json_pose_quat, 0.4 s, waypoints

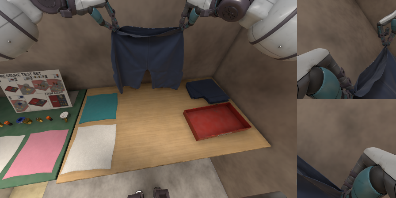R 763 -257 538, 56 16 -82, 79 21 58, 0, tips 19 47 153, 25 64 155, 9 55 78. L 784 92 540, 36 -47 -81, -49 64 -59, 0, tips 20 -47 154, 31 -64 155, 6 -61 154. Base. Camera 157 -9 697, 64 -7 -77, -12 -99 0
{"right": {"position": [0.763, -0.257, 0.538], "rotation": [0.182, 0.581, 0.755, 0.244], "gripper": 0.000, "thumb": [0.019, 0.047, 0.153], "index": [0.025, 0.064, 0.155], "middle": [0.009, 0.055, 0.078]}, "left": {"position": [0.784, 0.092, 0.540], "rotation": [0.101, -0.305, 0.901, -0.292], "gripper": 0.000, "thumb": [0.020, -0.047, 0.154], "index": [0.031, -0.064, 0.155], "middle": [0.006, -0.061, 0.154]}, "base": [0.000, 0.000, 0.000]}

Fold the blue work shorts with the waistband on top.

{"right": {"position": [0.770, -0.259, 0.537], "rotation": [0.183, 0.581, 0.755, 0.244], "thumb": [0.025, 0.078, 0.140], "index": [0.031, 0.033, 0.140], "middle": [0.009, 0.056, 0.078]}, "left": {"position": [0.792, 0.093, 0.539], "rotation": [0.106, -0.310, 0.898, -0.294], "thumb": [0.025, -0.080, 0.139], "index": [0.028, -0.040, 0.144], "middle": [0.007, -0.052, 0.149]}}
